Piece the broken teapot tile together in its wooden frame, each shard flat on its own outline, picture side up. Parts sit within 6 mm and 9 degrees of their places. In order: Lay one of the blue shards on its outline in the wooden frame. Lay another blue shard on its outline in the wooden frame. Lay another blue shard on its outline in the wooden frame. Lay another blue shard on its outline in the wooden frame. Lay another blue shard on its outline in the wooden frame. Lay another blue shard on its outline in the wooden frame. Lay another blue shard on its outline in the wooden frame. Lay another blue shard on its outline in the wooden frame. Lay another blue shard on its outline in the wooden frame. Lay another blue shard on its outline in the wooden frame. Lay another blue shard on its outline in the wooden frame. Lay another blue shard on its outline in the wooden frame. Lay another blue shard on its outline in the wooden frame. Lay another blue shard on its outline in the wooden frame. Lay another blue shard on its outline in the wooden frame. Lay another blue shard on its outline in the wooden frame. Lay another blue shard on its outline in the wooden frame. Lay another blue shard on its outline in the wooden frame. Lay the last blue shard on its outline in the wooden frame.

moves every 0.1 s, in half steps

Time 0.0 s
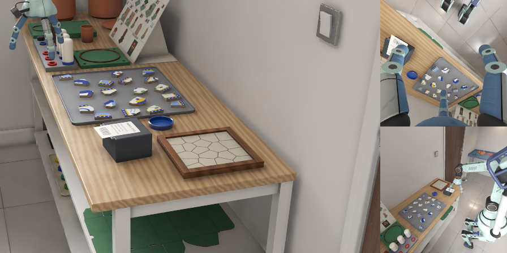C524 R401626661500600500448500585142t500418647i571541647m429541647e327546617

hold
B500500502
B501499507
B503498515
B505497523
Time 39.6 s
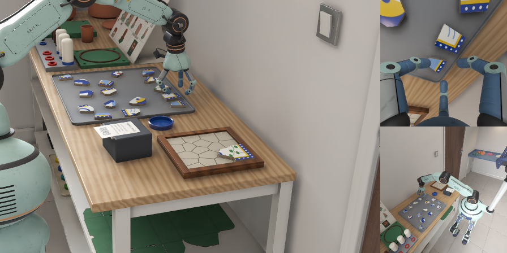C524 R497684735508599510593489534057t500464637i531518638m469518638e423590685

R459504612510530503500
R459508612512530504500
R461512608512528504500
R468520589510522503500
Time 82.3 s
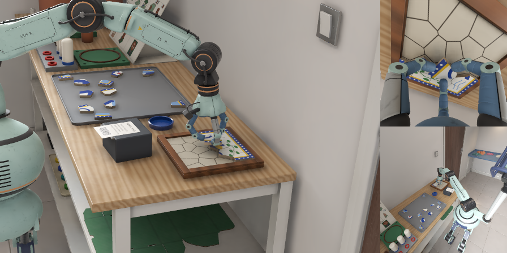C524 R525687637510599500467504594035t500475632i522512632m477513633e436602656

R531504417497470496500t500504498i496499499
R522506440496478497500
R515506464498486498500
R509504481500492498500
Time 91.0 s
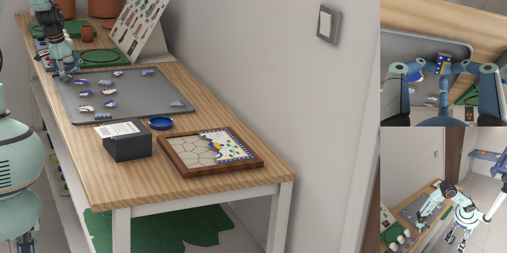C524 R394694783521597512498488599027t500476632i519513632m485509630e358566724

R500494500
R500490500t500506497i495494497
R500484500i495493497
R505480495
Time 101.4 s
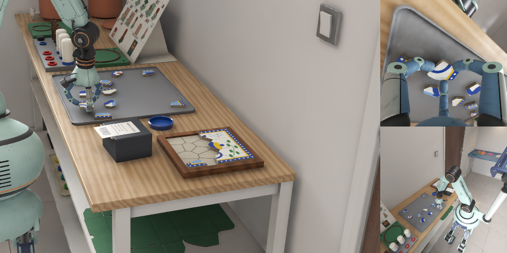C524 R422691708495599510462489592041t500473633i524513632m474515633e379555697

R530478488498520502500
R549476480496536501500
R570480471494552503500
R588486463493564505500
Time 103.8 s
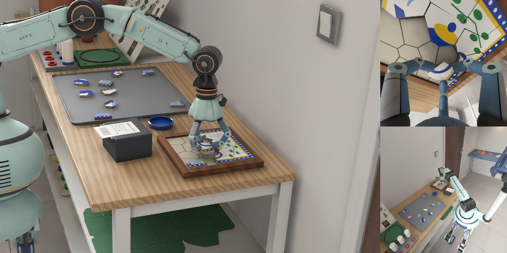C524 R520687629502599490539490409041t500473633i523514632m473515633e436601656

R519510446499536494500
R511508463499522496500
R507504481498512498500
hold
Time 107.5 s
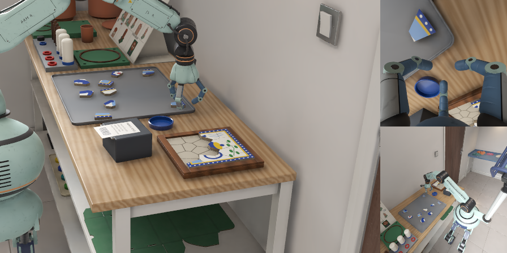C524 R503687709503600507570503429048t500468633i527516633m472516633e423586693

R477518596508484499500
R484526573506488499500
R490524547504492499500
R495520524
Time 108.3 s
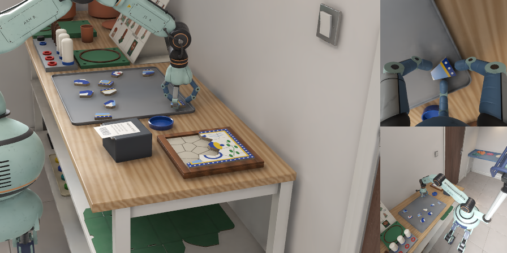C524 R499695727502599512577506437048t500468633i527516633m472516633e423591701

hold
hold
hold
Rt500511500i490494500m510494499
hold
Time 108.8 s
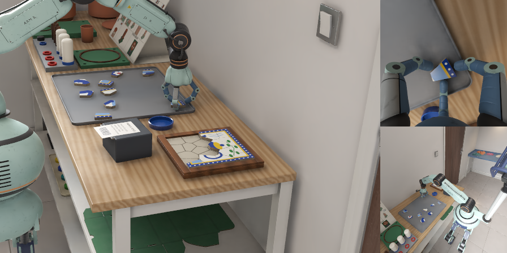C524 R499695728502599512577506437039t500473633i524514633m476514633e423591701

Rt500506500i490494500m510494500
Rt500504500m505497500
Rt500501498i498499498m502499498
Rt500504497i495498496m505497496
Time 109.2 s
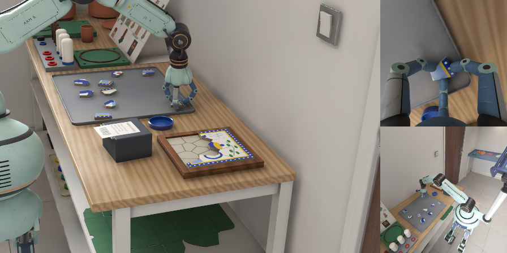C524 R499695727502599512577506437031t500476633i520511633m479512634e423591701

R500500500
R500496500
R500490500
R500486500
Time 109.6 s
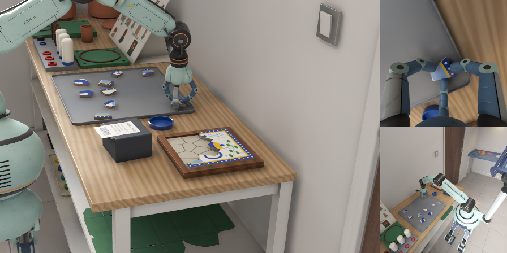C524 R499694727502599512577506437031t500476633i520511633m479512633e422591701

R501484496500496500500
R502480486498488498500
R504476470496476497500
R505474450496460497500
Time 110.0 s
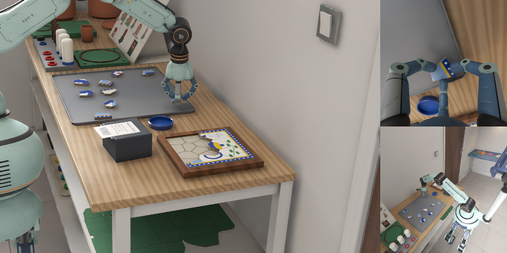C524 R499689723502599511585504448031t500476633i520511633m479512633e422588700

R505478430495442495500
R508484412493426493500
R509492402493416495500
R509498400490414497500
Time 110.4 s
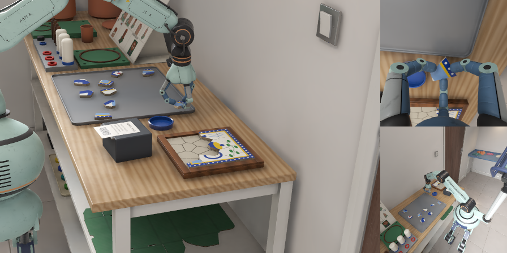C524 R501686703501600507600499502031t500476633i520511633m479512633e422585692

R509500400490414497500
R509498400492414497500
R509500400492414499500
R509500400492412499500
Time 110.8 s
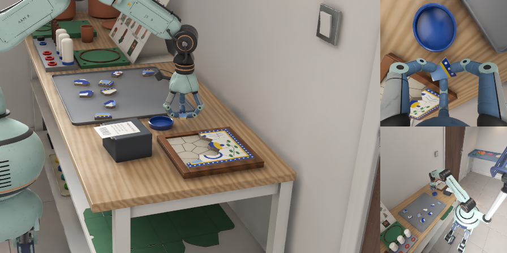C524 R503686681500600502578499563031t500476633i520511633m479512633e425584683

R509500400492412501500i496497498m505496496
R509500400492414501500
R509500400494414503500
R507500400493414505500
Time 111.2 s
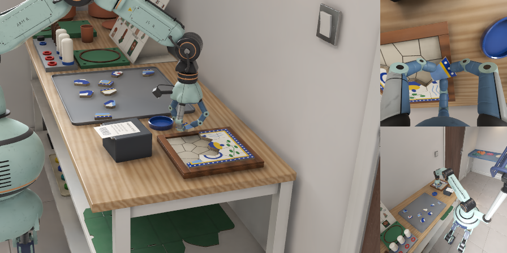C524 R505686661499600497531503595031t500476633i520511633m480512632e427585672

R509500400493414505500
R510500398493414505500
R509502400493414507500
R509504402493416507500
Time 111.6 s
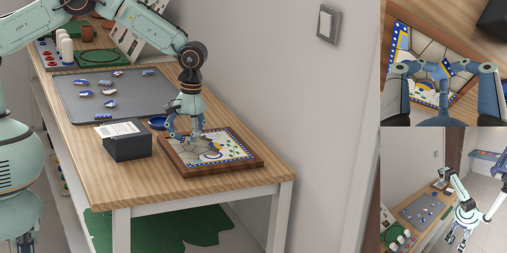C524 R507687636497600491459507591031t500476633i520511633m480512632e430589662

R508506412495424507500
R505508430495438507500
R505508450495454505500m504495497
R504508468497472504500
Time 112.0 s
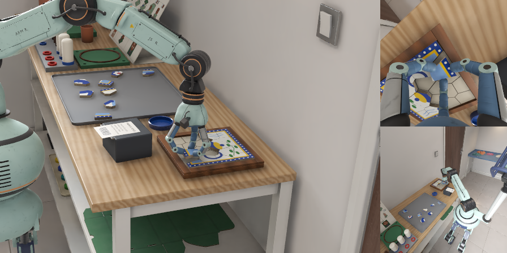C524 R508688622497599488425506566031t500476633i520511633m479512632e432594654

R502504482500486502500
hold
hold
R500500502498500498500
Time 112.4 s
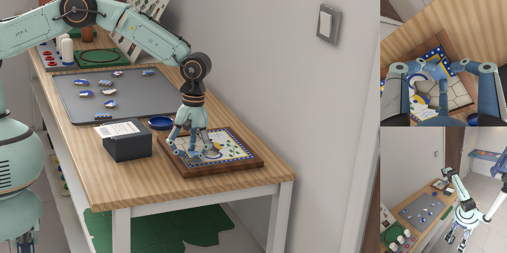C524 R508689621497599487423506563031t500476633i520511633m479511632e432595653

hold
R500500500500500500500
R500502500498500502500
R500506502493500505500
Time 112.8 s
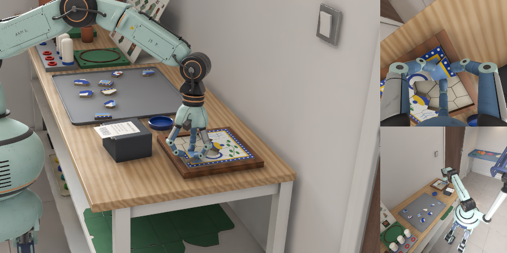C524 R508689621497599486422506563031t500476633i520511633m479511632e432595653

R500510502493500505500
R500512502
R500510502
R500506500
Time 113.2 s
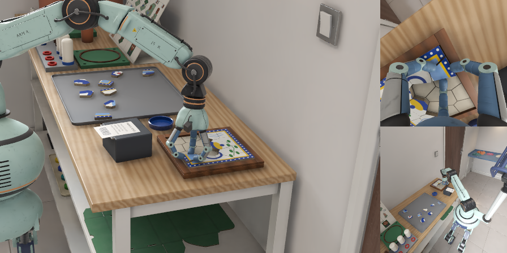C524 R508691621495598483422507563031t500476633i520511633m479511632e433597654

R500504500
hold
hold
R500500500t500503498i497499498m503496498
R500498500t500501499i499500499m501499499
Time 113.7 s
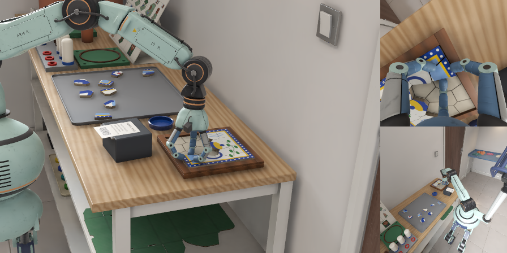C524 R508692621495598483422507563031t500476633i520511633m479511632e433597654

R500496500t500499500i501501500m499501500
R500492500t500497500i503502500m497502500
R500488500t500494500i505503500m495503500
R500486502t500493500i508505500m494504500
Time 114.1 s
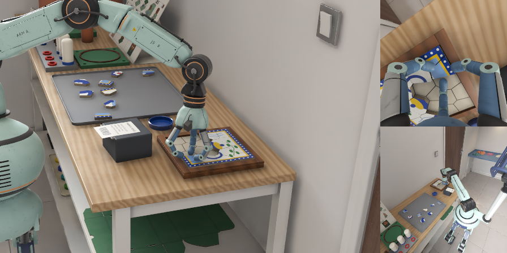C524 R508690621495598483422507563036t500473633i522512632m477513632e433596654

R500486514500502500500
R498486530502504500500
R497486554502508498500
R492486578503512496500
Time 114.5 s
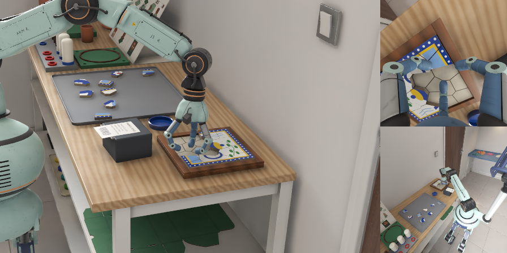C524 R508687628495599485425506565048t500468633i528516633m473515632e432593658

R484490605503514496500
R476496622504518497500
R467498629506520497500
R457498625506520497500
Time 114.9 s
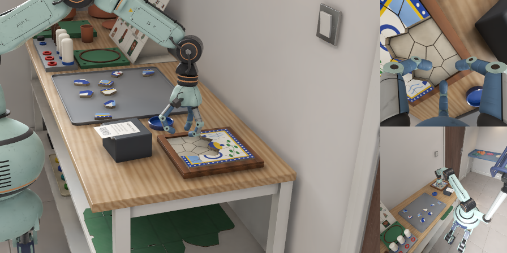C524 R502686653496599488434507575049t500468633i528516633m472516632e427585671

R448500620506522497500
R440500619506522499500
R432500614506522499500
R425500611508522499500
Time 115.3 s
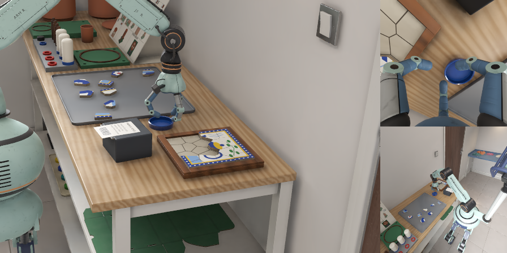C524 R489686680497600492447505585049t500468633i528516633m472516632e417576685

R421500605508520499500
R418500602506520499500
R412500599506522499500
R408500599506522499500
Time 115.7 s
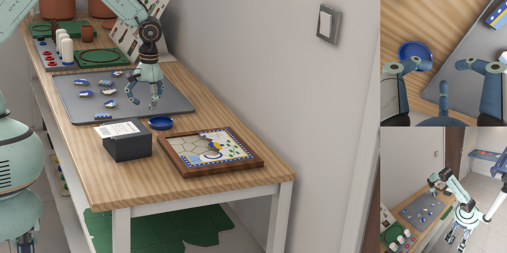C524 R474686700498600496460503592049t500468633i528516633m472516632e404568696

R407500594508520499500
R405500594508520501500
R405500592506522501500
R403500594506522501500
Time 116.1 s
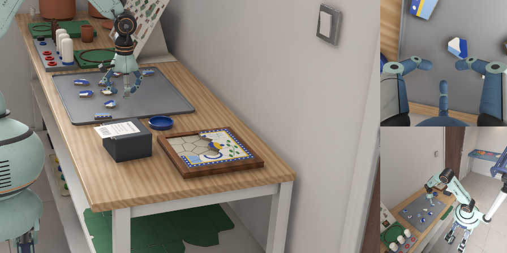C524 R450686724499600501478499597049t500468633i528516633m472516632e390563704

R403500592508520501500
R405500592508520501500
R407500594508520501500
R410502597508522501500
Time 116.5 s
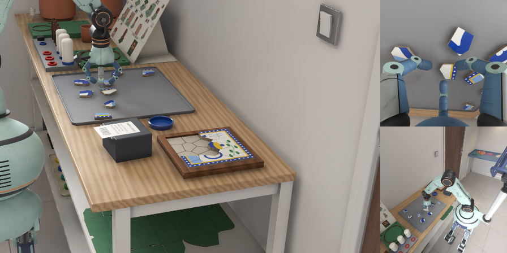C524 R432686741500600506491495599049t500468633i528516633m472516632e376560709

R414506599508522503500
R419510596508520503500
R437518582506516501500
R453526562506512503500
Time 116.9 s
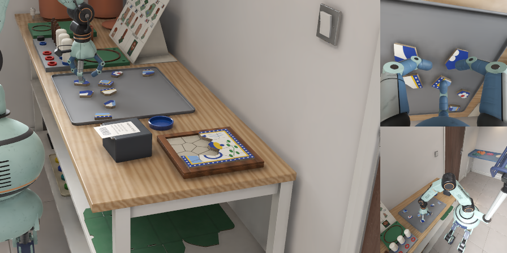C524 R412688764501599510509490599049t500468633i528516633m472516632e369561715

R472524543504508503500
R485518524
R494518511502500500500
R499518504
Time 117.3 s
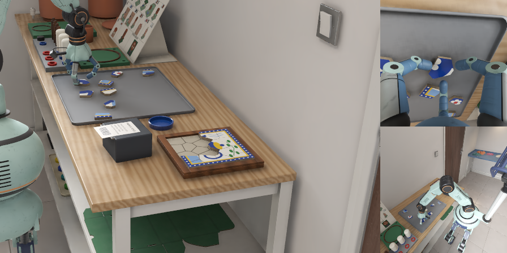C524 R407693770501599512512488599049t500468633i528516633m472516632e369564720

R500514500
R500510500
hold
hold
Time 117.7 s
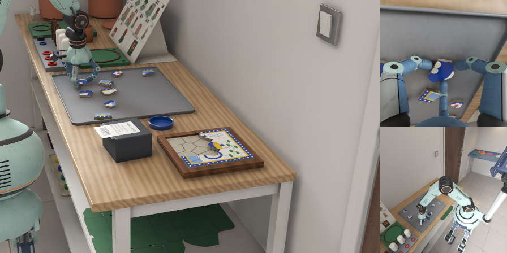C524 R407695770501599512512488599049t500468633i528516633m472516632e370565721

hold
R502502500
R504502501500502500500
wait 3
Rt500505500i495497500m504498500
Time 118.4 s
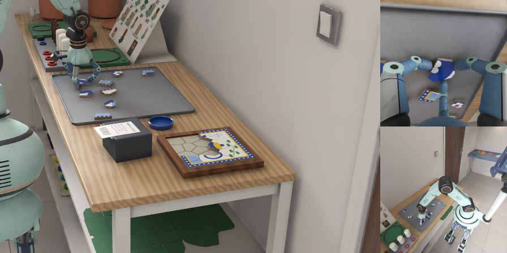C524 R408695771501599512513488598049t500468633i528516633m472516632e370566721

hold
Rm504498500
Rt500505500i496498500m504498500
Rt500503499i498499499m502499499
Rt500505498i495497498m505497498
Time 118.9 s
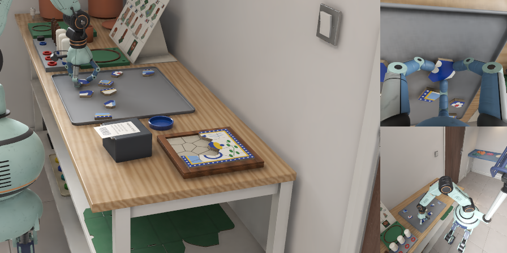C524 R408695771501599512513488598040t500472633i524514633m476514633e370566721

R500500500i495497497
R500496500m505497497
R500492500
R500490500
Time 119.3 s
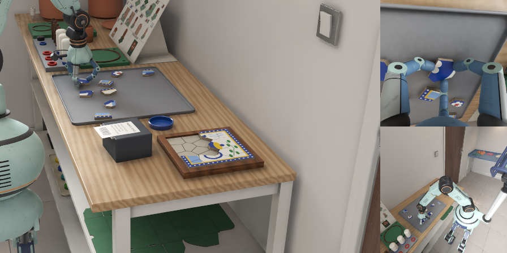C524 R408694771501599512513488598040t500473633i524515633m476515633e370565720

R504488497500502500500
R510482489500506500500
R522474473500512502500
R536468454498520502500
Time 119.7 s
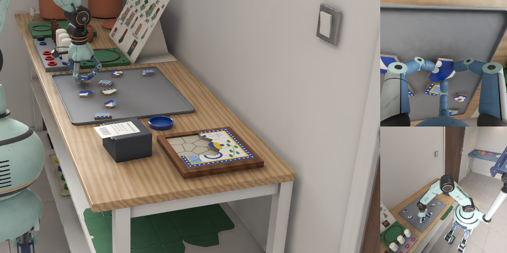C524 R410690768501599512518488598040t500473633i524515633m476515632e369563717

R555474435498532502500
R574484415496542503500
R581494404496546503500
R584498400496546501500
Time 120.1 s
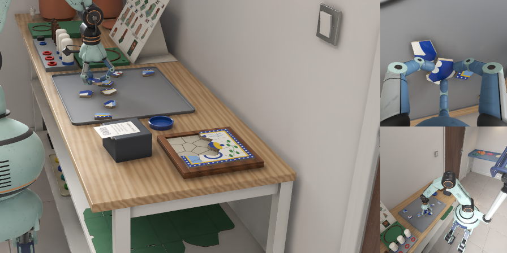C524 R423686753502599510542490590040t500473633i524515633m476515632e374560710

R584500400496546501500
R584500400496548501500
R584500402496548501500
R584500398494548501500
